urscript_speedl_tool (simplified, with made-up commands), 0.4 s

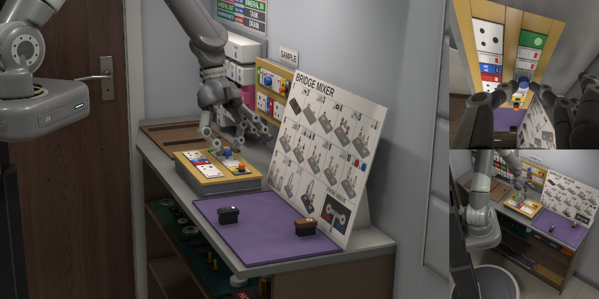R 4 548 1783, 17 97 -20, 88 -5 48, 19, tips 0 -23 176, 30 110 168, 0 20 179, -30 110 168. Base. Camera 633, 0 30 95, 100 0 0

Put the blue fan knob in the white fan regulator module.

speedl(in_tool([0.004, -0.002, 0.020, 0.00, 0.01, 0.00]), a=5)
rq_move(247)
set_thumb([0.000, 0.000, 0.000])
set_index([0.000, 0.000, 0.000])
set_middle([0.000, 0.000, 0.000])
set_ring([0.000, 0.000, 0.000])
set_base([0.000, 0.000, 0.000])
